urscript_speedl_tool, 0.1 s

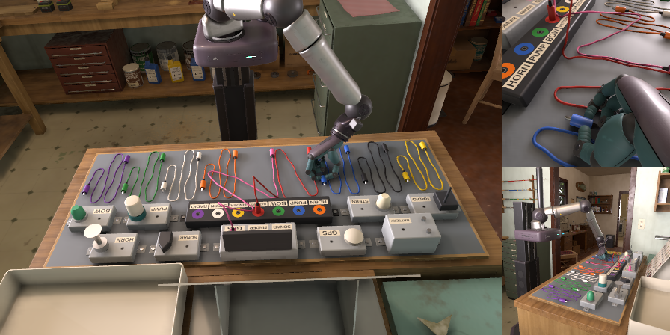R 161 797 781, 4 85 -53, -100 5 1, 2, tips 18 34 106, 18 57 108, 6 44 66, -10 41 59, -21 40 53. Base. Camera 1708, -4 68 73, 100 6 0

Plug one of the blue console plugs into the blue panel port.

speedl(in_tool([0.025, 0.001, -0.030, -0.01, -0.06, -0.06]), a=5)
rq_move(255)
set_thumb([0.000, 0.000, 0.000])
set_index([0.000, 0.000, 0.000])
set_middle([0.000, 0.000, 0.000])
set_ring([0.000, 0.000, 0.000])
set_little([0.000, 0.000, 0.000])
set_base([0.000, 0.000, 0.00])
